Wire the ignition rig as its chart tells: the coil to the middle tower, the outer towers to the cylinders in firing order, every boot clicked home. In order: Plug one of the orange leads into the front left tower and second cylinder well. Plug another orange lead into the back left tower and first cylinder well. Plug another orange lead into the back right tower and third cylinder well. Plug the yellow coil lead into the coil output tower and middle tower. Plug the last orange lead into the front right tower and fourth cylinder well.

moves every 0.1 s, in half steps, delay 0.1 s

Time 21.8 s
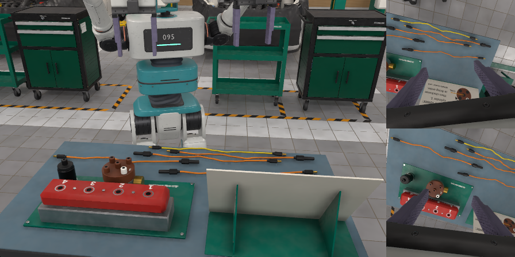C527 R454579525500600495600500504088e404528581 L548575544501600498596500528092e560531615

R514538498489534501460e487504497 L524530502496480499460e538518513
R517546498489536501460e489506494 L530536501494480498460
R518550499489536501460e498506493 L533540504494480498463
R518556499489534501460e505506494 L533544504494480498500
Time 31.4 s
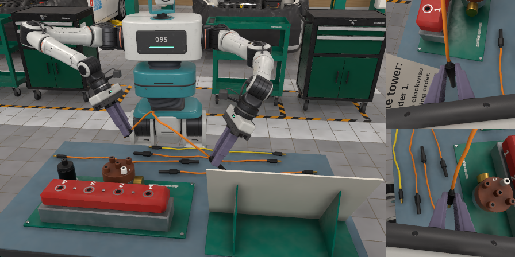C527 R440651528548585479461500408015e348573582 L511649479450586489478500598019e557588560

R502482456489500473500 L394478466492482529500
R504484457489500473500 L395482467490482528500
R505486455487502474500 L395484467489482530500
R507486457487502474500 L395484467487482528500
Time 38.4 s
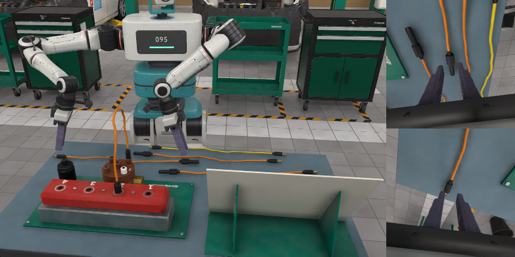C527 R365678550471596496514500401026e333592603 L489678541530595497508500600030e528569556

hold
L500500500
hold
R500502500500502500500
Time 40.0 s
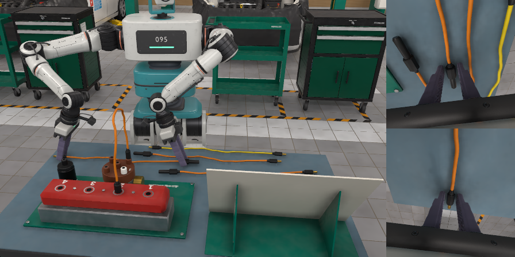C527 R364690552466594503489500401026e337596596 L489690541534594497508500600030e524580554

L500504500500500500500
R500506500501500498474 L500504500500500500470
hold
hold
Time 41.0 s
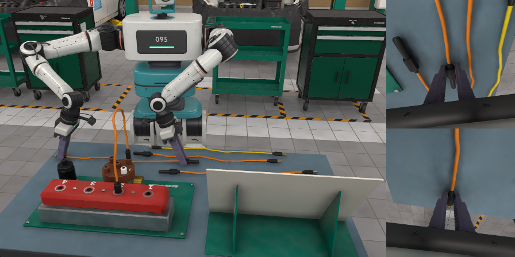C527 R364690552466594503490500401015e337596596 L489690541534594497508500600019e524580554

R506452502499502492500 L504448495501498508500
R513434503498504483500 L503428493501494518500
R520434503497504475500 L506426489501492527500
R526444500498504468500 L508434486502490532500
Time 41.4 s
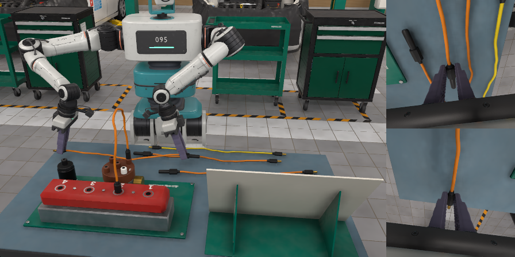C527 R365681552473596503488500401015e334593601 L489680540527596498506501600019e532573556

R528454500498504465500 L507444485502488535500
R528462500495504465500 L507454485502488535500
R528466500495504465500 L507458482500490536500
R530468498495506465500 L507460482497490536500
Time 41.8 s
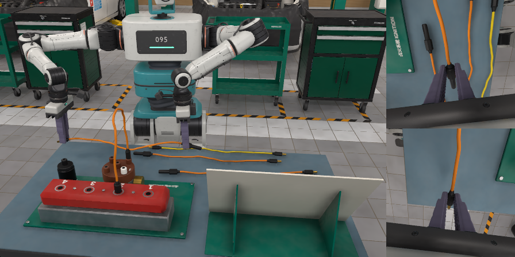C527 R371670552497600500485500401015e330590612 L491668537502600500498500600019e553568562

R530470498495506465500 L507462482497488536500
R529472495493504464500 L506464479497488536500
R529474493493504464500 L505466478497488536500
R530476488495506465500 L504466475497488536500
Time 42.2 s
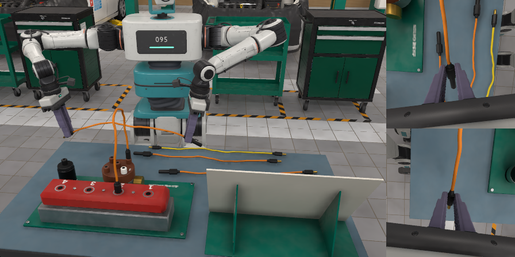C527 R378664552524597496482500402015e328589621 L492659533475597496489501599019e571571571

R533476485494506467500 L503466471495488535500e550520543
R535476482492506465500 L501468467492488535500
R537474476492506465500 L496470463492488535500
R543474465492506465500 L492470455492486535500
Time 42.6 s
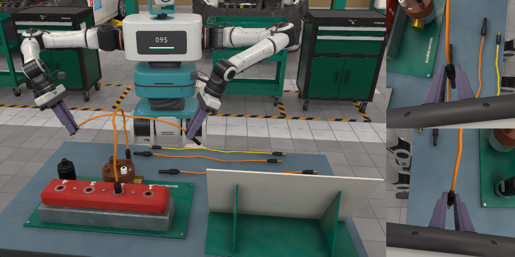C527 R385658548548587489478500403015e328590626 L493652527451586490480500598019e583576580

R549478455491506467500 L488472444491486534500
R556478443491508467500 L481472431491484534500
R562478432491508467500 L476474422489482532500
R568480421489508468500e510506439 L469478414489482530500
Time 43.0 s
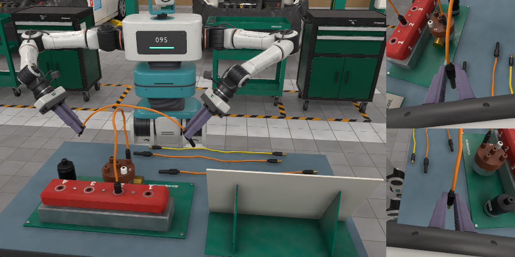C527 R394654541565574482474500404015e328590622 L491646517434573480471500596019e586584583

R571480416490508471500 L464482407489484527500
R570480413490508477500 L461484405488484524500
R572486414493508479500 L458488405489484520500
R573484415492508481500 L457490406489484517500
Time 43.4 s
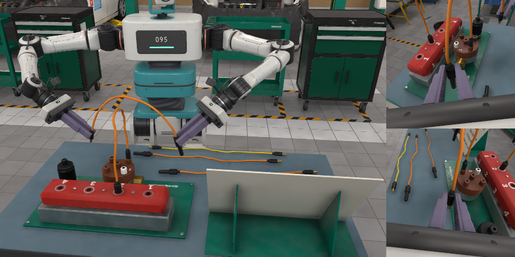C527 R409649523579556474469501405015e332593607 L484641498423555467460500592019e581592577

R572486417493508484500 L457492406490484515500
R574488418494508485500 L457496406492484514500
R575490419493508487500 L456500408493486512500
R569496427493506489500 L458506415492488509500
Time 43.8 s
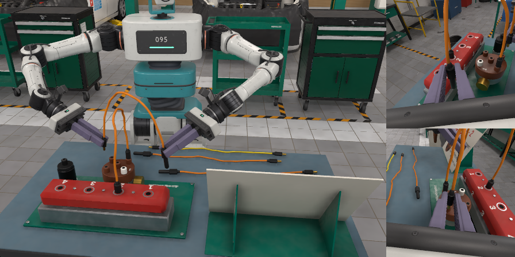C527 R426646502584542467463501407015e340599591 L474639475422541453449500586019e568600568

R560502438495506491500 L461510427494488508500
R549512452496506492500e542522457 L467520442495490506500
R538522466e535520469 L474526459
R522516482498502499500e521514484 L484520479497498500500
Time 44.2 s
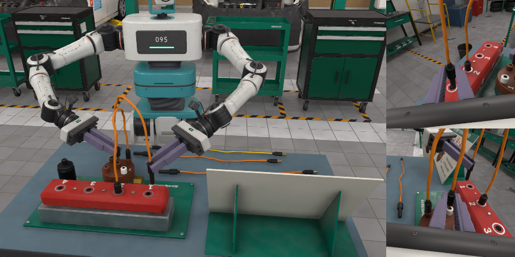C527 R438646490586535463460501408015e350605580 L467641460423535446443499582019e552608561

hold
hold
L499498502500500500500
hold
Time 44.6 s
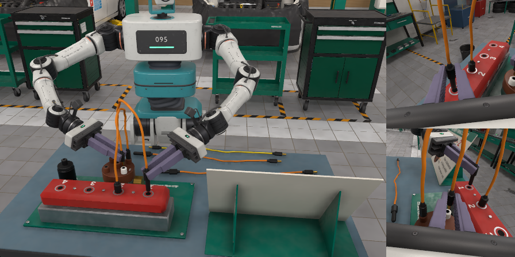C527 R442649486586534461459500409015e353606578 L464644456424533444441500581019e547611560

R500502500 L500502500
R500508500 L499508502
R502516501 L497518500
R502520501 L497526500
R502522501 L500534500
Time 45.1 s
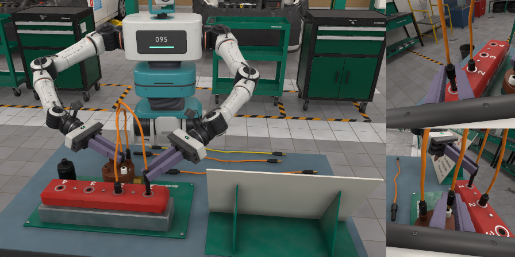C527 R442650486586534461459500409015e353607578 L464646456424533444441500581019e546612561

R500526500 L500544500503500500500
R498532499500500503500 L500554500
R498542499502500507500 L500560500504500495500
R498548499504500508500 L499568502506500492500
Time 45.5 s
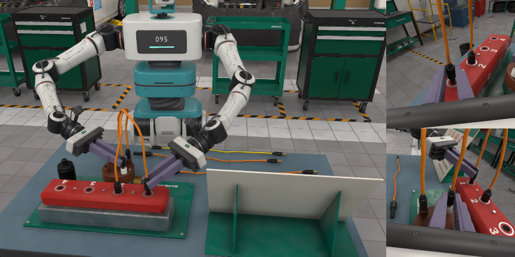C527 R443654487586533461459500409015e354610578 L464653456424533445441500581019e543616561

R498548499507500508500 L500564500508500491500
R498536499505500507500 L500540500
R498518499503500505500 L500518500505500497500
R498498499502500501500 L500498500503500500500
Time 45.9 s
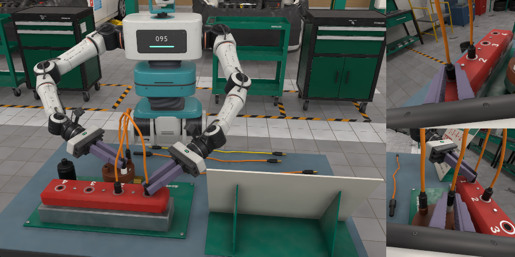C527 R443656487586534461459499409015e355611577 L464657456424534444441500581019e539618561

R498494499 L500494500
R498494499500500500500 L500494500500502500500
L500494500500500500500
hold
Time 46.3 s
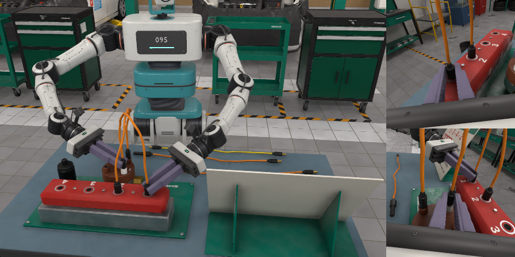C527 R443656487586534462459500409015e354611578 L464657456424534444441500581019e542618562

hold
R498494499500500500510 L502494501499500502510
R498494499500500500506 L502494501499500502506
L500494500500500500500
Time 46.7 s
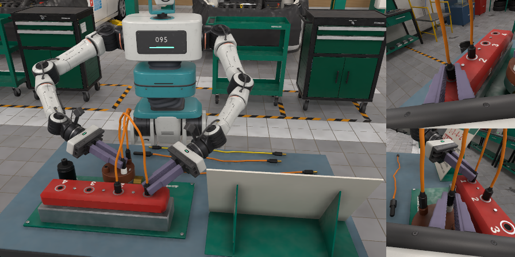C527 R443656487586535462459500409015e354610578 L464657456424534444441500581019e542618562

R498494499498502499500
L500504503
hold
R497502503 L505502504
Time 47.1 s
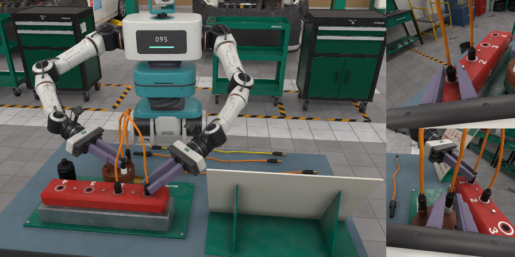C527 R442654486586534461459500409021e354610578 L464656456424534444441500581025e542618562

R482496513 L522496518501502498500
R463488524502498504500 L543488532503502497500e572476512
R455488533504498508500 L563484546506504492500e592460520
R461490538507496513509 L573490559511508486500
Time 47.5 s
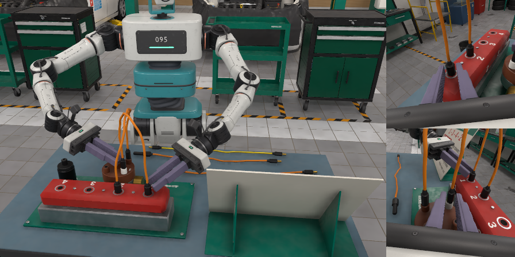C527 R438653489585535462459500409021e351608581 L469655459424535445441500581025e550615563

R472496544509494520500 L581496565515512478500
R482500547510494523500 L586500569517514475500
R492506548510494526500e487438503 L586502569518514471500
R501508547511492527500e497436495 L584504568519516469500
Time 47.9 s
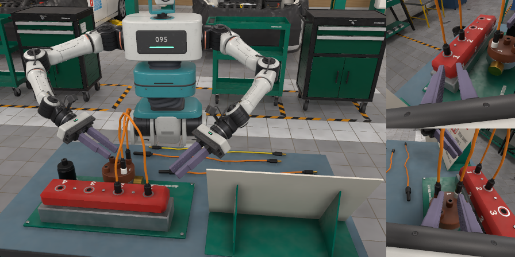C527 R432652498581548466462500408030e344599585 L486654473427550454447500585025e569603569

R505508548513492528500e499446494 L584506565518516468500
R510510549512494530500 L582508564518516468500
R514510550510494529500 L582508564516516467500
R514510550510494529500 L582512564516516467500
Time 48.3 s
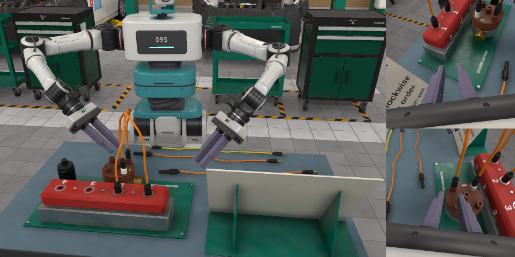C527 R433654509570567475466500406030e344586584 L504655487437571469456500590025e578592574

R517512549510494529500 L579512561515514466500
R518514551510494529500 L578512560513514464500
R520514549510492529500e540446473 L579512558513516464500e512466514
R521514548509492528500 L579512558513516464500
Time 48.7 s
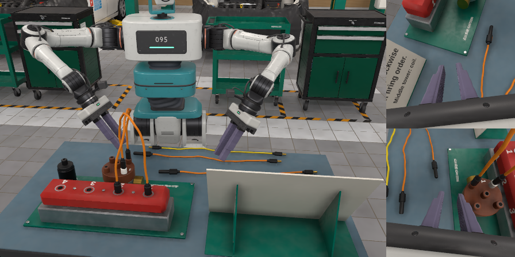C527 R436657520555582483470500405030e349575581 L521657501454587483465500594025e583585579

R521516548507494529500e548460469 L577514557513514464500
R521518548507494529500e545474470 L574516557510514465500
R519520546507494529500e555476467 L574518555509516463500
R520520545507494529500 L573518553509516463500
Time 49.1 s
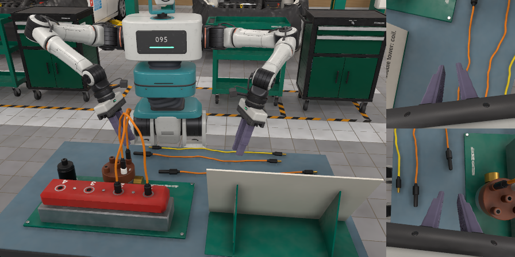C527 R441660530537593490475500403030e359567574 L538660513476597494476500597025e586579583

R520520545507494529500 L573518553508514465500
R520522545507494529500 L570520554508514465500
R519524543506494531500 L568520552506514464500
R520524542505494529500 L568522552503514464500
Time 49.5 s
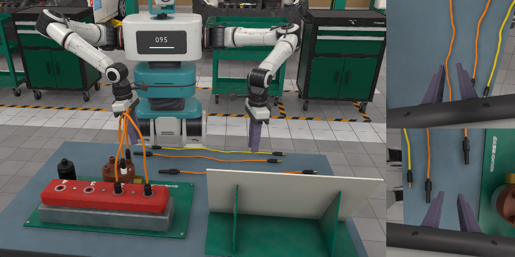C527 R445665540516599497479500402030e374561567 L554665525502600500487500599025e589578587

R520524542506494528500 L565524550503514464500
R519526541506494528500 L561526549503514464500e512512514
R515530535505494529500 L556528542502512466500e510522510
R515532530505494529500 L550528537502512466500e506526505
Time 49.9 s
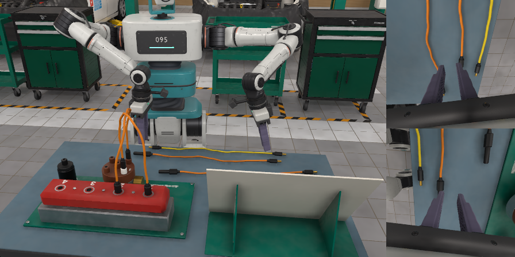C527 R449670549494600501484500401030e393560561 L568670536529596501498500600025e591579591

R511530524504494527500 L537528527501512467500e496526489
R507528516502496522500 L525528520500512472500e491524482
R504526508502496520500 L514526511499510476500e491528482
R501524506503496515500 L508522506498508480500
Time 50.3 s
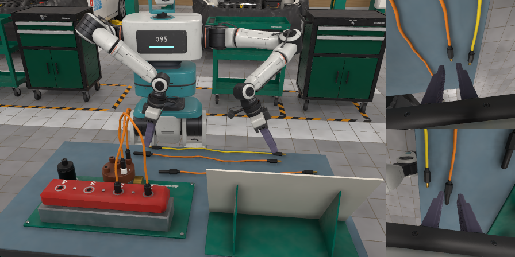C527 R452677554473596503488500401030e412564559 L576676542551586497507499600025e591584590

R500512503501498508500 L502512501499504489500
R500504500
hold
hold
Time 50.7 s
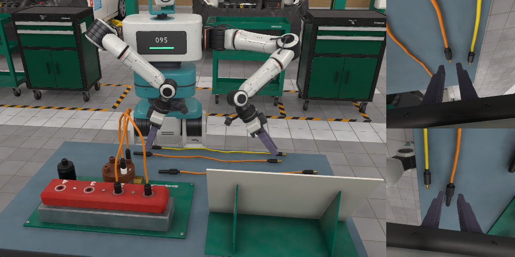C527 R452680555466594504489500401030e418568558 L577679543559581494511500599025e590588587

R496518502e492516494 L498520499500498500500
R491536505e489536488 L494538498
R492542504e490540490 L494544498500498500500
R497538500e493538492 L498540499
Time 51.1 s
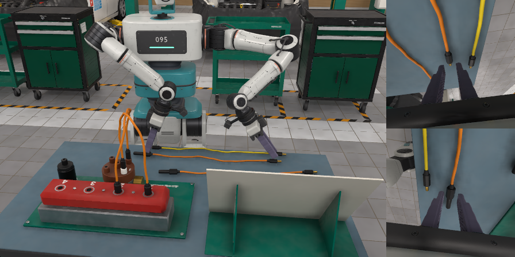C527 R451683555466594504490500401030e417572557 L577682543559581495509500600025e588589585

R500528500500498500500e492534494 L500528500
R501516498e491524495 L500516500
R500508500 L500508500
R500504500
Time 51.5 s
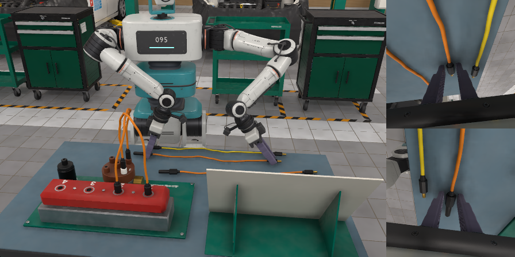C527 R451690555466594504490500400030e415579556 L576689543559581495509500600025e586592583

hold
R500504500500500500470 L500506500500500503475
hold
hold
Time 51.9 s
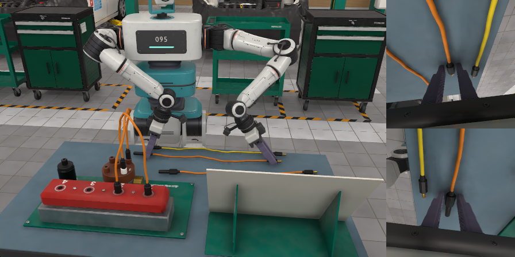C527 R451690555466594503490500400030e415580556 L576689543559581495509500600025e586592583

L500506500500500500500
L500506500
hold
hold
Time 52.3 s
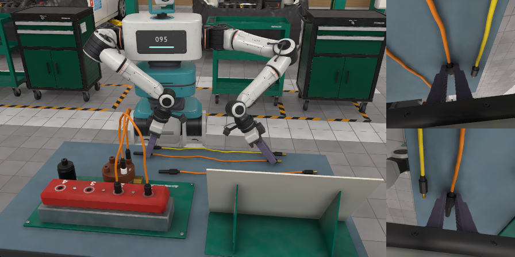C527 R451690555466594503490500400019e415579556 L576689543559581495509500600015e586592583

hold
R496478499500502497500 L496480502501500506500
R491452495499502492500 L486452504501496508500
R483436489498504483500 L470432509500490516500
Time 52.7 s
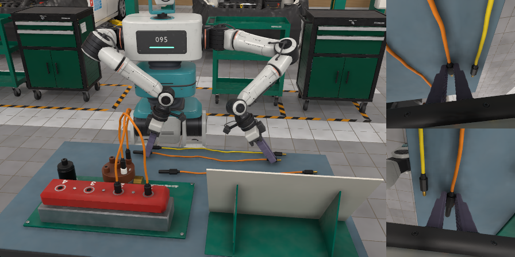C527 R450687555468595503490500401019e414578556 L576686543557582495508500600015e587591584

R476436486499504476500 L453432514501486524500
R473444483497506472500 L443442513502484530500
R471454482497506469500 L439450515502484532500
R469460481497506469500 L436458515499482533500
